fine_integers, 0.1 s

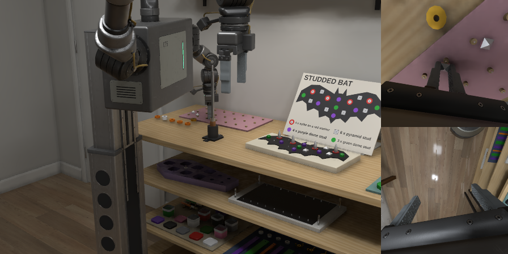R 477 -416 450, 0 0 -100, 0 100 0, 110. L -4 717 23, 0 0 -100, -36 93 0, 17. Base. Camera 804 -1465 679, -37 88 -29, 92 38 -2
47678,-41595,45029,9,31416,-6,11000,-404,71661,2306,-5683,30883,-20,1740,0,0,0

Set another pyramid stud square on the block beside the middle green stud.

47692,-41618,45015,10,31415,-4,11000,-399,71672,3090,-5699,30883,-11,26,1,5,-1
